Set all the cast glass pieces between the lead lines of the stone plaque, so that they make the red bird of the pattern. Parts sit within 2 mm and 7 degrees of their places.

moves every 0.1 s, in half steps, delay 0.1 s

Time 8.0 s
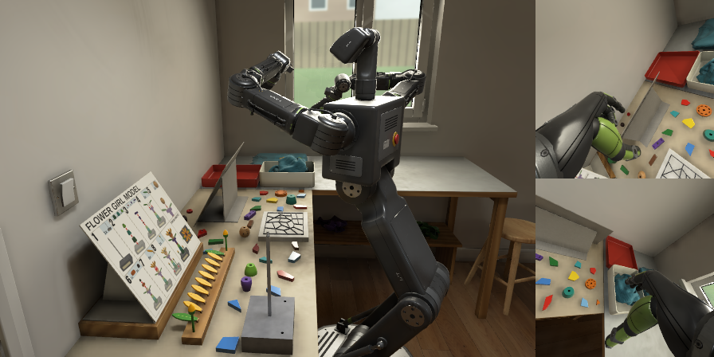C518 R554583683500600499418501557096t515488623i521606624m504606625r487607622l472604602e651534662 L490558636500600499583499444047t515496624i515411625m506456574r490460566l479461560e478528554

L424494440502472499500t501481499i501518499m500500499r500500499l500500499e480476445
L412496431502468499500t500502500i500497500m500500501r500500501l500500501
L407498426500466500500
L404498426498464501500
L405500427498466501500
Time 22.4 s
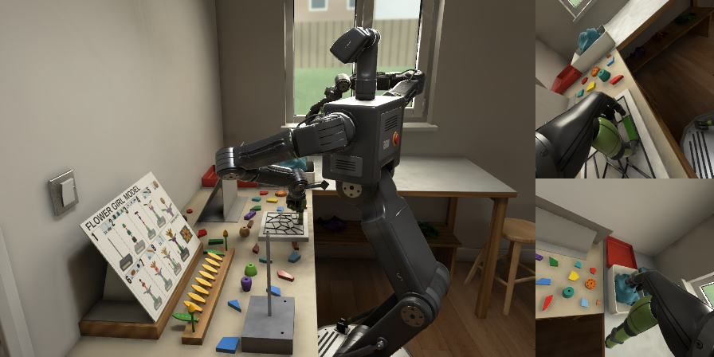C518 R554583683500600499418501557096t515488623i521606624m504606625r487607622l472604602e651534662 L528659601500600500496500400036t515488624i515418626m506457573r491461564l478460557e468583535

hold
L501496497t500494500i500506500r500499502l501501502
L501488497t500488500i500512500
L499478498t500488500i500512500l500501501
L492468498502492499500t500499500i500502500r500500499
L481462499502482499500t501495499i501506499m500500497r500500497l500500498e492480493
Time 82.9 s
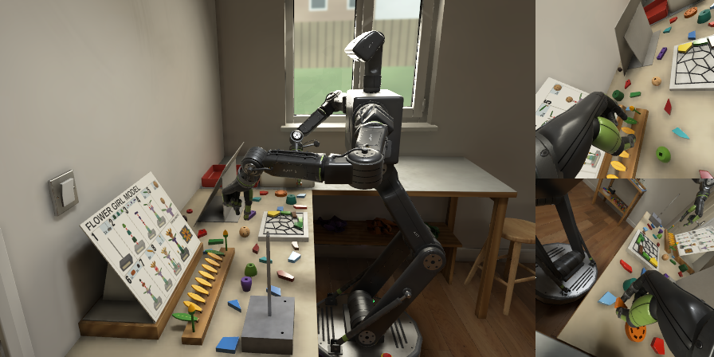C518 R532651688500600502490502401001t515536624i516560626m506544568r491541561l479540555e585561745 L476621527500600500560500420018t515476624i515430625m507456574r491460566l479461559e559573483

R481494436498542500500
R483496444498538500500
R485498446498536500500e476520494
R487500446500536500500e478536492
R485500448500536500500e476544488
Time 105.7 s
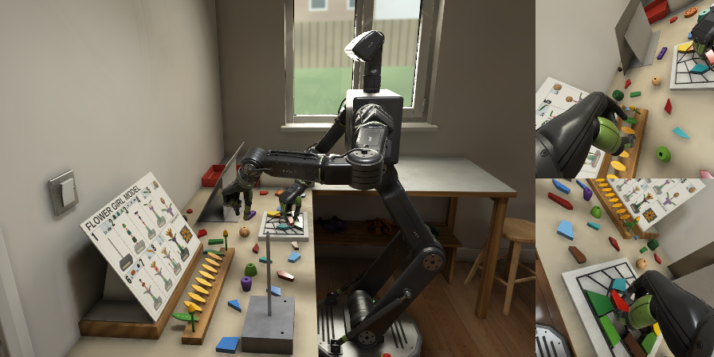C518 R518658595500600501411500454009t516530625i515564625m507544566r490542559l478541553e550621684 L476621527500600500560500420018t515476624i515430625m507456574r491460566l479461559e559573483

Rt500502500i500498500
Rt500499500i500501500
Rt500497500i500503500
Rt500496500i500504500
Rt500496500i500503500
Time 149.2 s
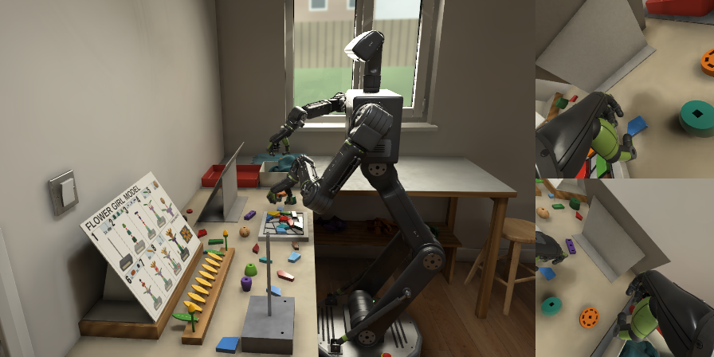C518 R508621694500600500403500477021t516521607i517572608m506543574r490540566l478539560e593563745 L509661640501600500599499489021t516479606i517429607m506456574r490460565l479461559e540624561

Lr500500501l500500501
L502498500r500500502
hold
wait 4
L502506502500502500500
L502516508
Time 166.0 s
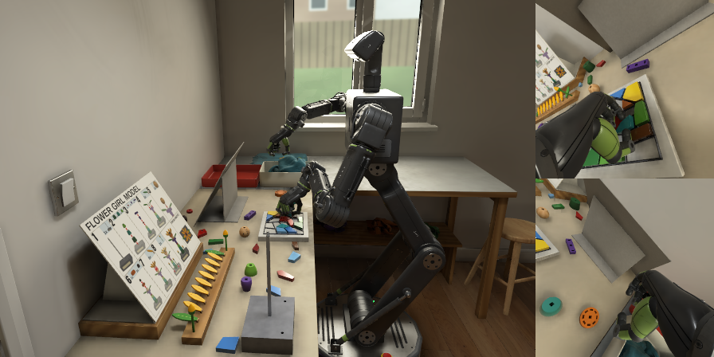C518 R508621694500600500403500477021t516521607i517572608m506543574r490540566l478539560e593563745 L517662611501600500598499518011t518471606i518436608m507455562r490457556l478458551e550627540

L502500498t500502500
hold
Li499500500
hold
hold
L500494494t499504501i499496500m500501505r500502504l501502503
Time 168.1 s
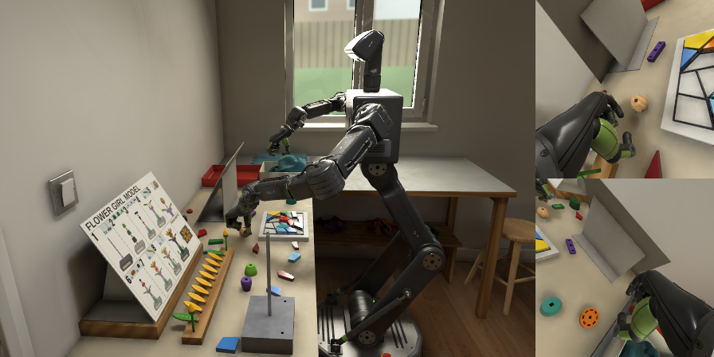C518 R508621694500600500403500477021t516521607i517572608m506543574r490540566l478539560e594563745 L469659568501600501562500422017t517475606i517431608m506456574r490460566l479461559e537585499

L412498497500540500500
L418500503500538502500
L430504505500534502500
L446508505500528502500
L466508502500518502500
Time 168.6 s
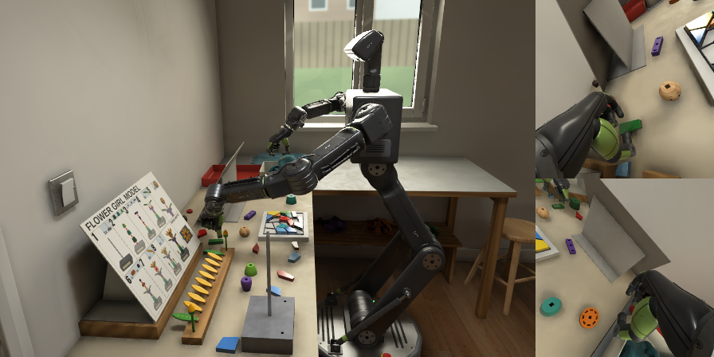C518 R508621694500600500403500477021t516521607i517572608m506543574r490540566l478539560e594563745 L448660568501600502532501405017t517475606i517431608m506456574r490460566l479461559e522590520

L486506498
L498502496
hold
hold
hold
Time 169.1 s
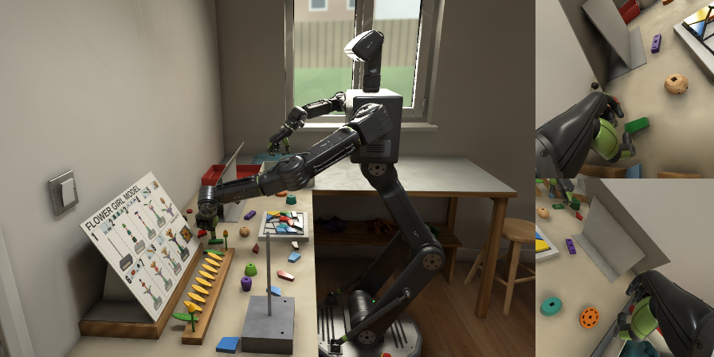C518 R508621694500600500403500477021t516521607i517572608m506543574r490540566l478539560e594563745 L444661569501600502527502404017t517475606i517431608m506456574r490460566l479461559e517590530

hold
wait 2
L508506500500502500500
L512516502500504500500
L512522504
L508524502500502500500
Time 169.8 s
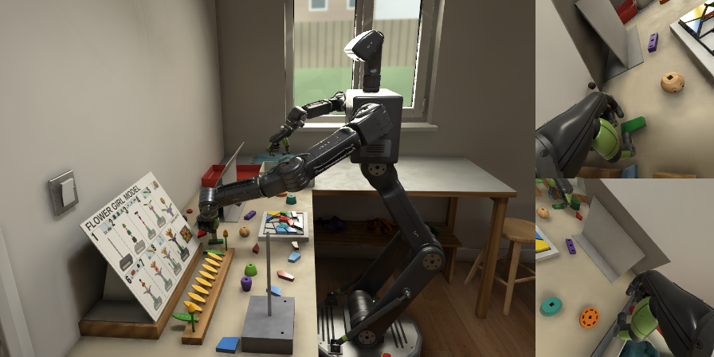C518 R508621694500600500403500477021t516521607i517572608m506543574r490540566l478539560e594563745 L445664569501600502525501403017t517475606i517431608m506456574r490460566l479461559e517591530

L506524500
L504518500
L502508498
hold
hold
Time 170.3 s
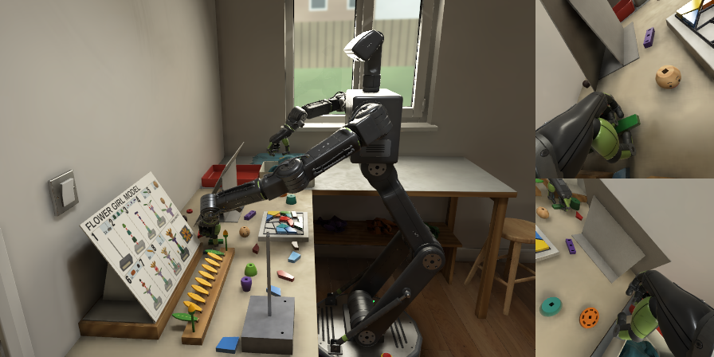C518 R508621694500600500403500477021t516521607i517572608m506543574r490540566l478539560e594563745 L446669569501600502525501403017t517475606i517431608m506456574r490460566l479461559e517593534

Lt501495500i501505500
hold
Li501505500
Lt500498500i500505500
Lt500502500i500501500
Lt499501499i500502499m500500499
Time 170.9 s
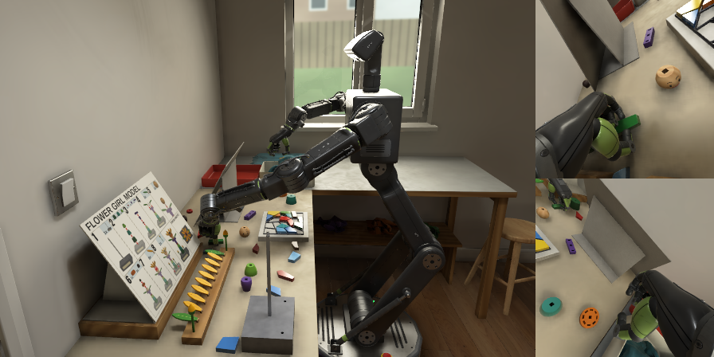C518 R508621694500600500403500477021t516521607i517572608m506543574r490540566l478539560e594563745 L446669569501600501525501403010t518471607i518436608m506456574r490460566l479461559e517593534

Lt500497498i501504497m500500497r500500497l500499498
Lt500495497i501505497l501500497
L504498500m500500497r500500497l501500497
Lt500495499i501507498m500500497r500500497l501499498
Lm500500497l500500498
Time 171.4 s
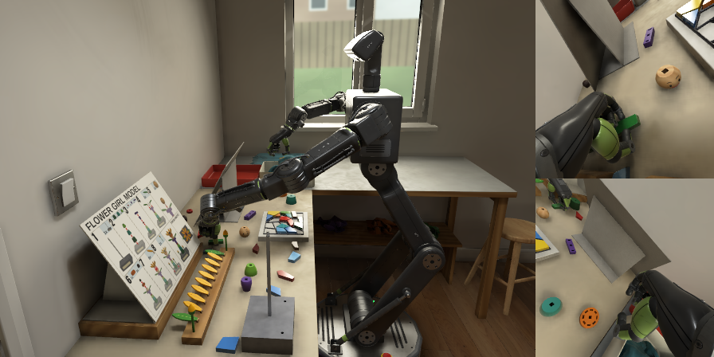C518 R508621694500600500403500477021t516521607i517572608m506543574r490540566l478539560e594563745 L446669569501600501525501403009t518470605i518437607m506456571r491460563l479461556e517593534

Lm500500497r500500497l500500498
Lt500495498m500500497l500500498
L502496498m500500497r499499497l500499498
L502488498
L502474500m500500497l500499498
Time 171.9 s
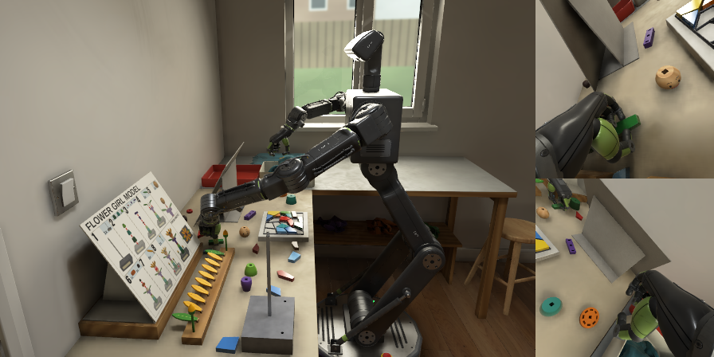C518 R508621694500600500403500477021t516521607i517572608m506543574r490540566l478539560e594563745 L446668569501600501525501403009t518470607i518437608m507456566r490460559l479460553e517593534

L510456506500506500500
L524442512500516500500m500499498r500499499l500499499
L550442525500532500500e509476454
L574450539500546500500e510478458
L593470551500554500500r500499499
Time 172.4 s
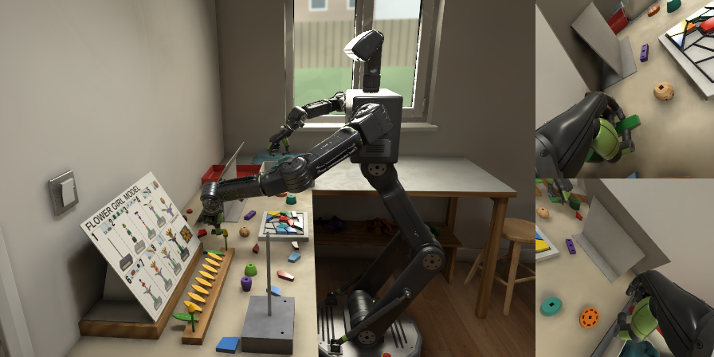C518 R508621694500600500403500477021t516521607i517572608m506543574r490540566l478539560e594563745 L451657572500600501512501401009t518470607i518437608m507455563r490458557l478459551e519589524

L603486559502560500500
L607496559500562498500
L607498559500562498500
L607498561502562498500e494506516
L607500561502562498500e490504522
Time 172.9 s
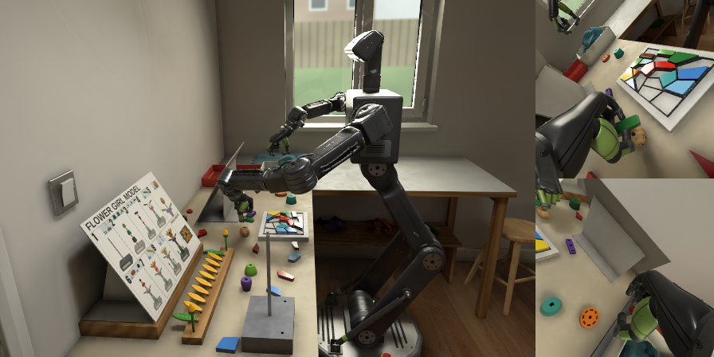C518 R508621694500600500403500477021t516521607i517572608m506543574r490540566l478539560e594563745 L475653585500600500465500406009t518470607i518437608m507455563r490458556l478459551e521589520

L607498561500562498500
L607498559500562500500
L607498561500562500500
L605500559500560498500
L603500557500560498500e483512566
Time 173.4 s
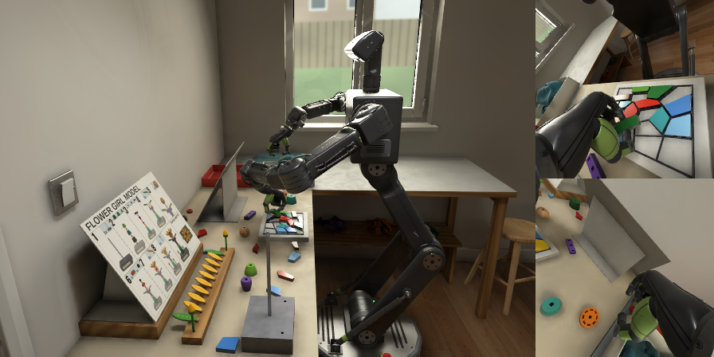C518 R508621694500600500403500477021t516521607i517572608m506543574r490540566l478539560e594563745 L506654603500600500416500445009t518470607i518437608m507455563r490458556l478459551e518592528

L597504551500558498500e485512570
L574514541500546500500e491514564
L552522527500534500500
L528520512500518498500
L512514504502506498500
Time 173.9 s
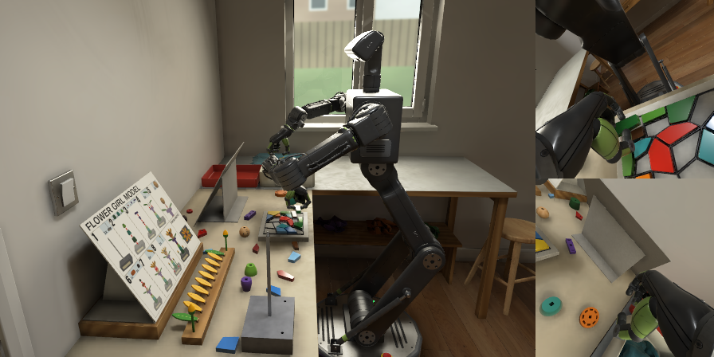C518 R508621695500600500403500477021t516521607i517572608m506543574r490540566l478539560e594563745 L528657615500600499401500489009t518470607i518437608m507455563r490458556l478459551e515596544

hold
L502500498
L502498498500500500500
hold
hold
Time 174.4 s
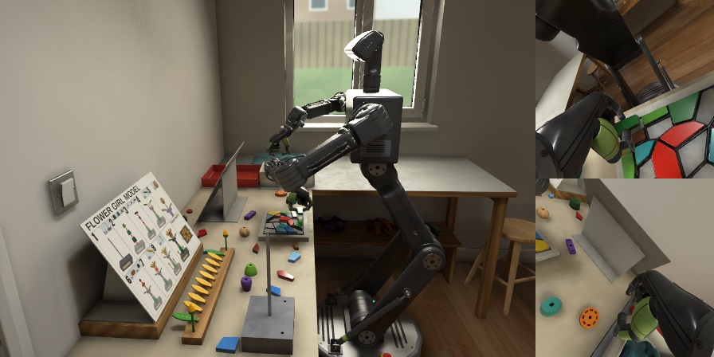C518 R508621694500600500403500477021t516521607i517572608m506543574r490540566l478539560e594563745 L529659616501600500400501491009t518470607i518437608m507455563r490458556l478459551e516597546

hold
hold
L500502500
L500506500
L502508500500502502500
L502508500
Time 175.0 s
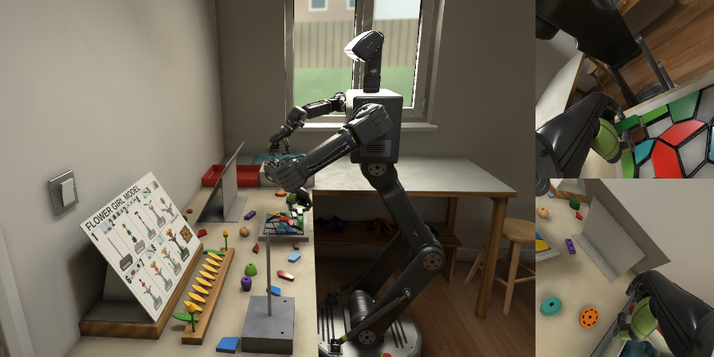C518 R508621694500600500403500477021t516521607i517572608m506543574r490540566l478539560e594563745 L529660616501600500400501492009t518470607i518437608m507455563r490458556l478459551e516597546

L500508498500500500500
L500508498t500496498i501505497
L502504498t500499499i500502499
Lt500501500i500499500
Lt500504501i500497500
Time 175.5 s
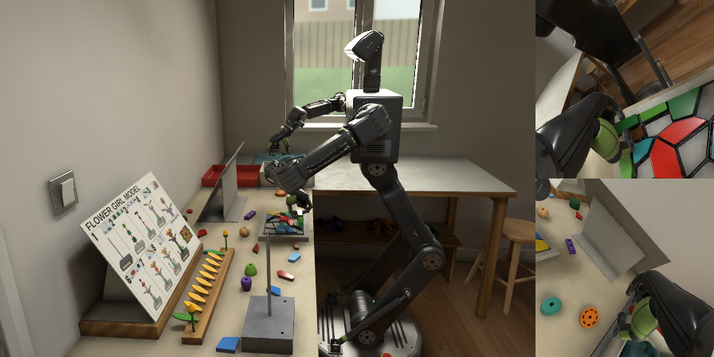C518 R508621694500600500403500477021t516521607i517572608m506543574r490540566l478539560e594563745 L529662616501600500400501492009t518470606i518436608m507455563r490458556l478459551e517598547

Lt500505502i500496500
Lt500504501
Lt499503500
hold
Lt500502500
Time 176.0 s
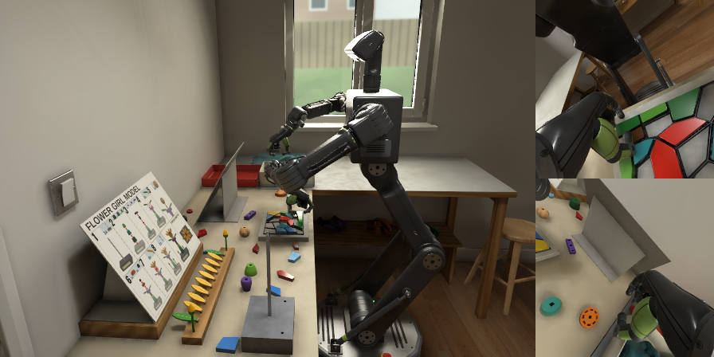C518 R508621694500600500403500477021t516521607i517572608m506543574r490540566l478539560e594563745 L529662616501600500400501492016t517475606i518432609m507455563r490458556l478459551e517598547

Lt500502500
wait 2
L500494496t499505500i499496499m500501505r500500503l500500503
L500488490500498500500m500502507r500501504l500501503
L496482470500494500500t500501500m500502507r500500505l501502506
L489480444500488500500t500498500m500500506r500500504
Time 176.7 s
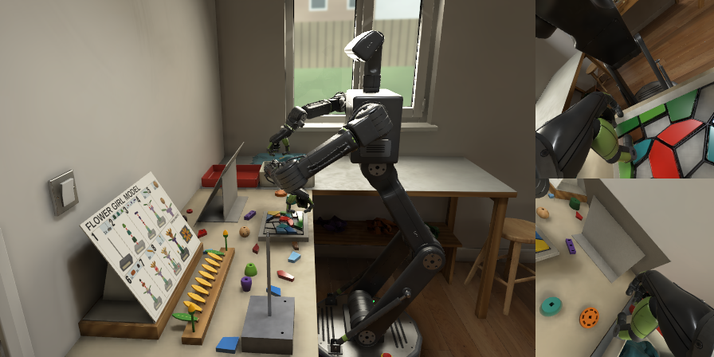C518 R508621694500600500403500477021t516521607i517572608m506543574r490540566l478539560e594563745 L529660615501600500400501491022t516480606i517429608m507457568r490458559l478459554e516598546

L481486416500482500500m500499504r500500503l500500503
L477492394500478500500m500499503r500500502l500500502e523476398
L475496384500478500500i500501500r500500502e533472392
L473498380500478500500e543472395
L473500380500478500500r500501501l500500501e549472405
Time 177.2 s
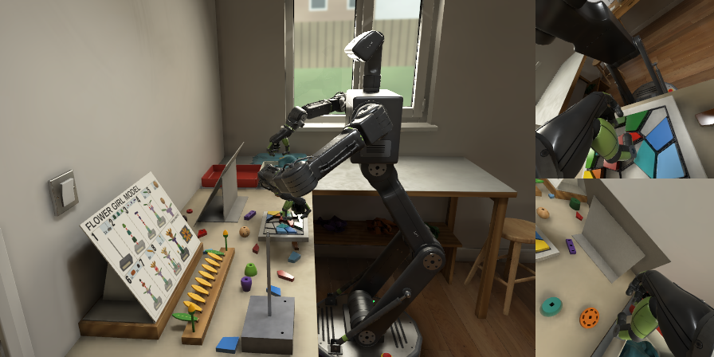C518 R508621694500600500403500477021t516521607i517572608m506543574r490540566l478539560e594563745 L523658590500600500404500473020t516478606i517429608m507457574r490458564l478461559e521592523

L475498382500476500500r500501501e551468415
L473498382500476500500e553468423
L473500380500478500500r500501501e551468433
L475500380500478500500
L473498380500478500500
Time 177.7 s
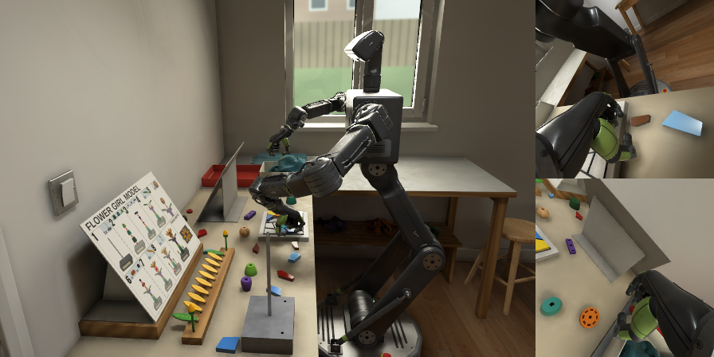C518 R508621694500600500403500477021t516521607i517572608m506543574r490540566l478539560e594563745 L515658558500600501411501454020t516478606i517429608m507456574r490460566l478461560e535584500

L473498380498476500500
L475498382498476500500
L475498380500478500500
L475498380500478500500
L475500384498478500500e514484490
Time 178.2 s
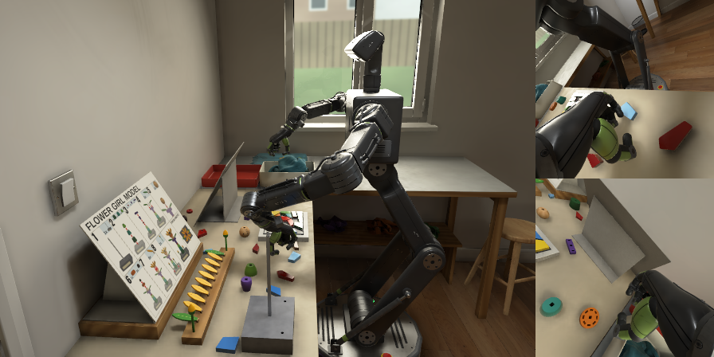C518 R508621694500600500403500477021t516521607i517572608m506543574r490540566l478539560e594563745 L507658526501600502424501436020t516478606i517429608m507456574r490460566l478461560e547578490

L473498384498478502500
L475498386498478502500
L479502394500478500500
L483510416500482500500
L487514440498488500500
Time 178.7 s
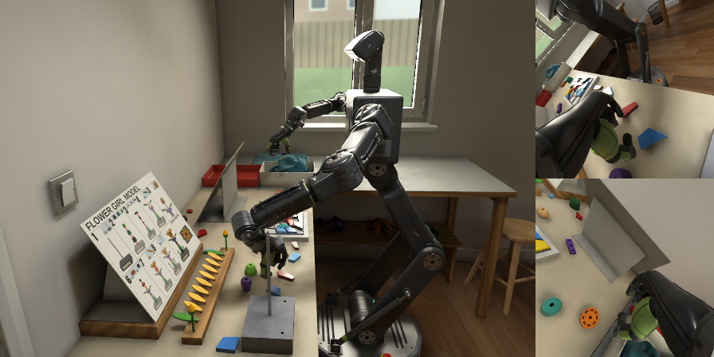C518 R508621694500600500403500477021t516521607i517572608m506543574r490540566l478539560e594563745 L500659497500600502439502421020t516478606i517429608m507456574r490460566l478461560e547577490

L494512470498494500500
L498506492
L502502500
L502500500498500500500
hold
hold
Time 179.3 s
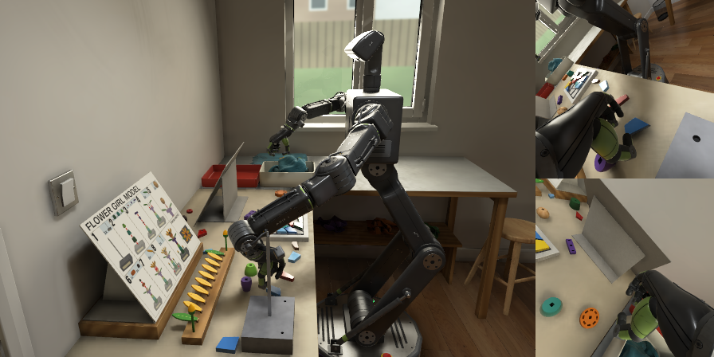C518 R508621694500600500403500477021t516521607i517572608m506543574r490540566l478539560e594563745 L499661491500600501442501418020t516478606i517429608m507456574r490460566l478461560e543581493

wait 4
L502498502
L502496504
hold
hold
hold
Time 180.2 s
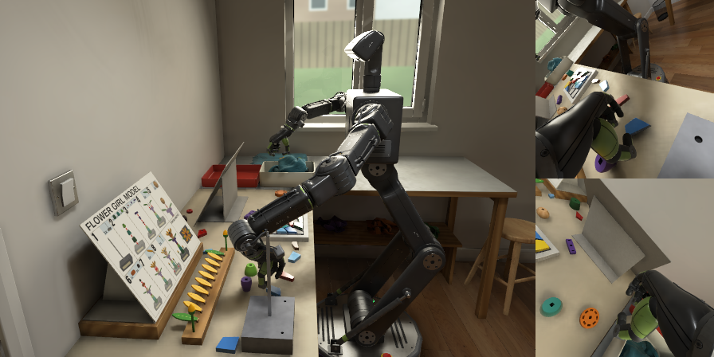C518 R508621694500600500403500477021t516521607i517572608m506543574r490540566l478539560e594563745 L499661491500600501442501419020t516478606i517429608m507456574r490460566l478461560e543581493

L506506498
L510516498500498500500
L510524500
L508526500500498500500
L506524500
L502518500
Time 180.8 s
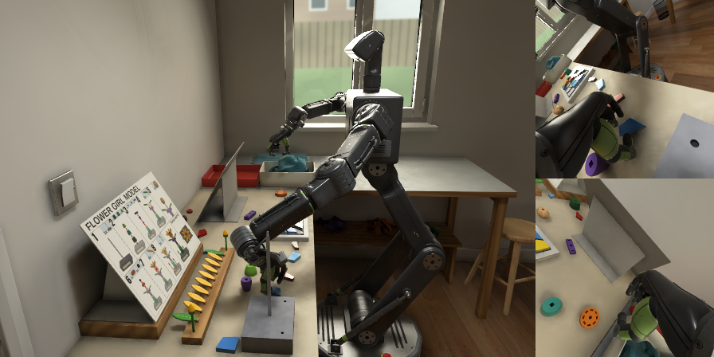C518 R508621694500600500403500477021t516521607i517572608m506543574r490540566l478539560e594563745 L500666491501600501443501418020t516478606i517429608m507456574r490460566l478461560e543583494

L502508500
hold
hold
Lt501495500i501505500
hold
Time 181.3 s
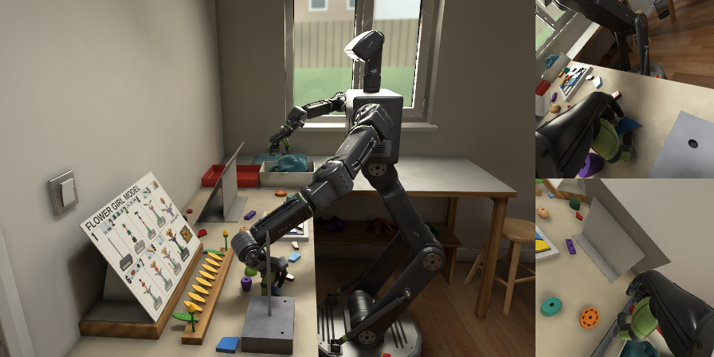C518 R508621694500600500403500477021t516521607i517572608m506543574r490540566l478539560e594563745 L500669491501600501443501418020t516477606i517430608m507456574r490460566l478461560e542585495

Li501505500
Lt500498500i500505500
Lt500502500i500501500
Lt500500499i500502499m500500499r500500499l501500499
Lt500496498i501504497m500500497r500500497l501500497
Lt500495498
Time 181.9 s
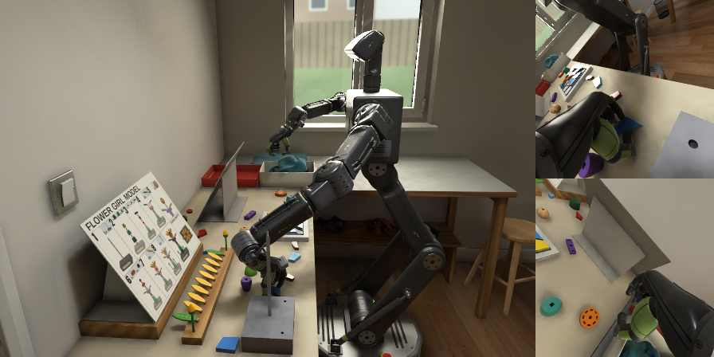C518 R508621694500600500403500477021t516521607i517572608m506543574r490540566l478539560e594563745 L500669491501600501443501418013t517474606i518435608m507456573r490460565l479461559e542585495

Lt501495498i501506498m500500497r500500497l501500497
Lt501495499m500500497r500500497
Lt500495499m500500497r500500497l500500498
Li501507498m500500497r500500497l500500498
hold
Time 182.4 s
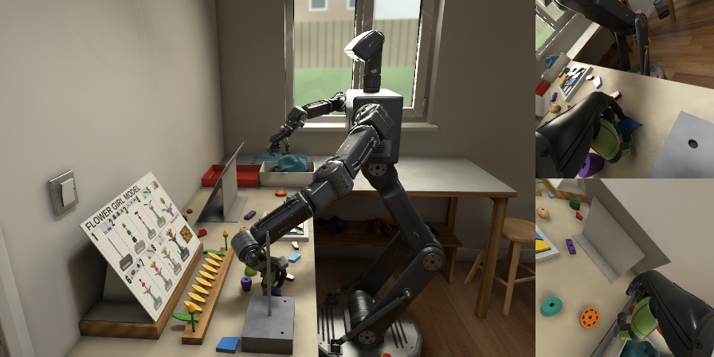C518 R508621694500600500403500477021t516521607i517572608m506543574r490540566l478539560e594563745 L500669491501600501443501418011t518472606i518435608m507456568r490460560l479460555e542585495

Lm500500497r500499497l500499498
L502490502
L502476504i501507497m500500497l500499498
L502460510500502502500m500499498r499499499
L502448524500506502500e520462472
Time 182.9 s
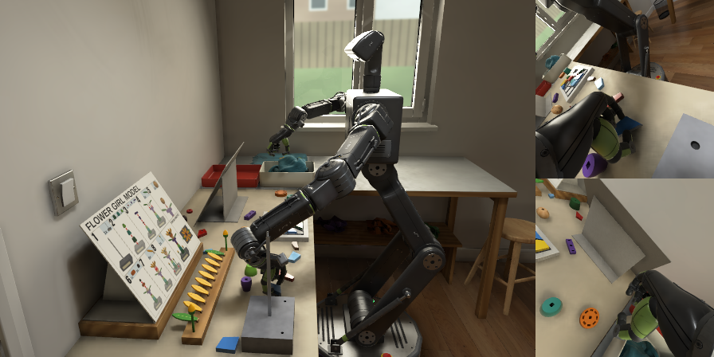C518 R508621694500600500403500477021t516521607i517572608m506543574r490540566l478539560e594563745 L500666491500600501443501418011t518472607i517436608m507456564r490459557l479459552e543583494

L503454552500510500500e516464478
L505466582500516500500m500499499r500498499l500499499
L505482602500520500500
L503492614502520500500
L505498620502522500500
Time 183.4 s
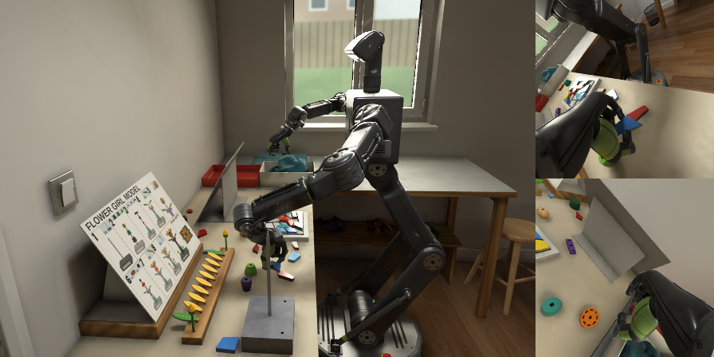C518 R508621694500600500403500477021t516521607i517572608m506543574r490540566l478539560e594563745 L501657507500600500434500425012t518472607i517436608m507455563r490457556l478458551e548576489

L507500620500522500500
L505498618500520500500e466514526
L505498618502522500500e456514535
L505498618502522500500
L505498618500522500500
